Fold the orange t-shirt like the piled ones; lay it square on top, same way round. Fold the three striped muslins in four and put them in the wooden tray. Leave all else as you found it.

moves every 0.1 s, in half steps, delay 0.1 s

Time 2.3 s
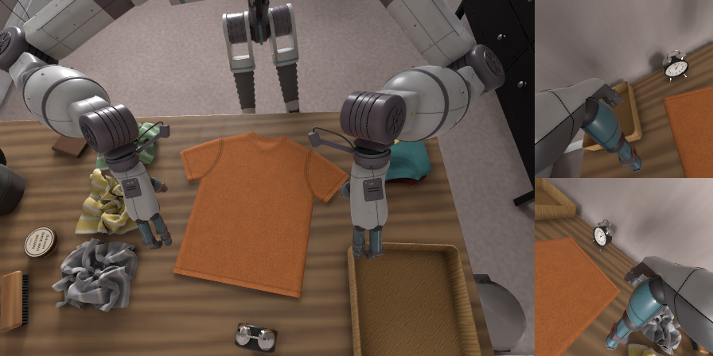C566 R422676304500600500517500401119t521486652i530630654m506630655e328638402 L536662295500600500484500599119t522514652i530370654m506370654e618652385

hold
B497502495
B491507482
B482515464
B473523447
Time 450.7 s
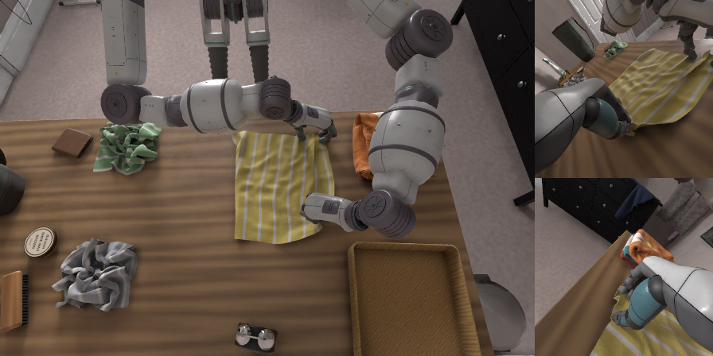C566 R524710380501600500600499503039t521526653i530586655m506586654e386672387 L521701308495600502595505469000t521452654i530437654m511437656e582637399

R500506500t501506500i500495500m500495500
Rt500506500i500495500m500495500
Rt500506500i500495500m500495500
R500506500t500507500i500495500m500495500
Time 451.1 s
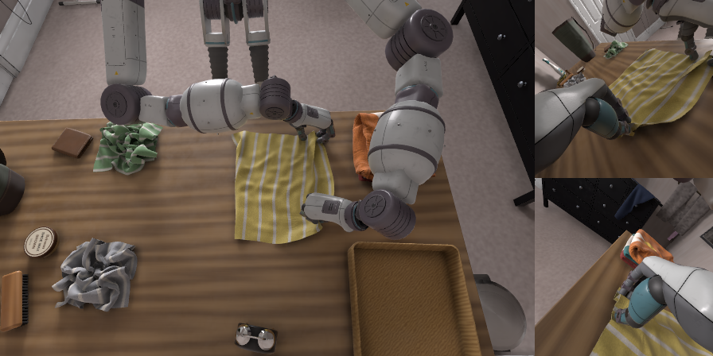C566 R524709380501600500600499503029t521531654i530580655m506579654e386672387 L521701308495600502595505469000t521452654i530437654m511437656e582637399

Rt501507500i500495500m500495500
Rt501507499i500495500m500495500
Rt501507499i500495500m500495500
Rt500507500i500495500m500495500
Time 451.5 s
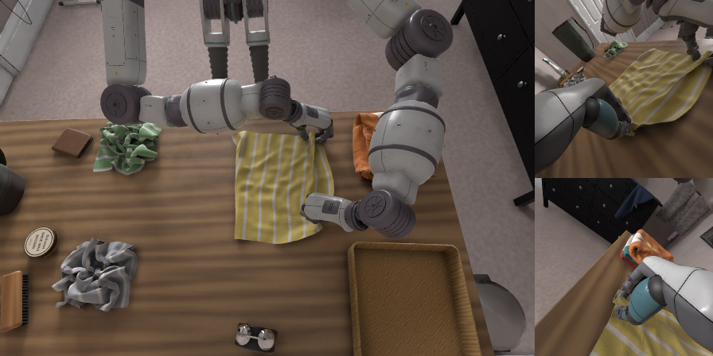C566 R524709380501600500600499503016t521537653i530574655m506573655e386672387 L521701308495600502595505469000t521452654i530437654m511437656e582637399

Rt500505500i500494500m500495500
Rt500505500i500494500m500495500
Rt500506500i500494500m500495500
Rt500506500i500494500m500495500
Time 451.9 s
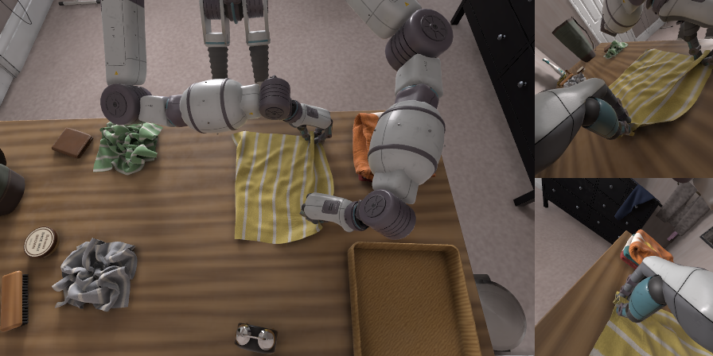C566 R524709380502600500600498503004t521542654i530567655m506567655e386672388 L521701308495600502595505469000t521452654i530437654m511437656e582637399

Rt501502500i500494499m500494500
Rt502517495i499487495m500494497
Rt504532488i499478491m501490494
R499506499t506542481i498472486m501487492
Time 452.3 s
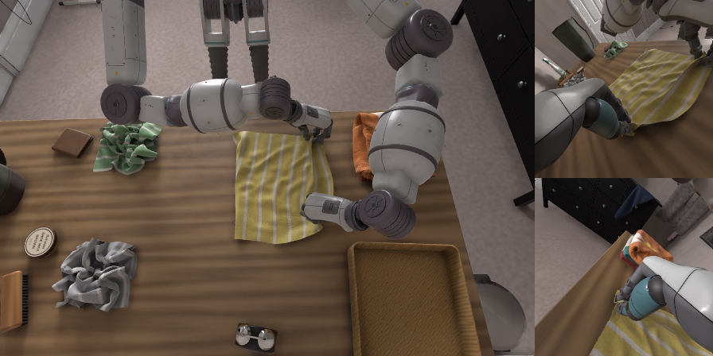C566 R524709380502600500600498503000t521543654i529564655m506563655e386672387 L521701308495600502595505469000t521452654i530437654m511437656e582637399

Rt506541482i501472487
hold
Rm503489494
hold
